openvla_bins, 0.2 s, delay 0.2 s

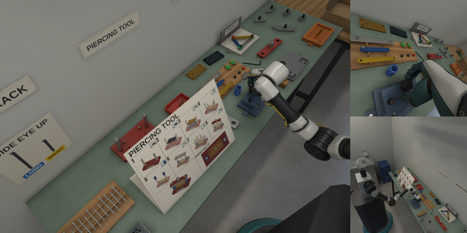R 349 -126 1113, 2 58 81, -3 -81 58, 37, tips 15 21 124, 24 72 125, 6 73 125, -10 42 57, -22 41 52. Base. Camera 917, -2 -58 -82

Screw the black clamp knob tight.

128 128 128 125 81 64 97 128 128 128 128 128 128 128 128 128 128 128 129 129 128 131 128 128 128
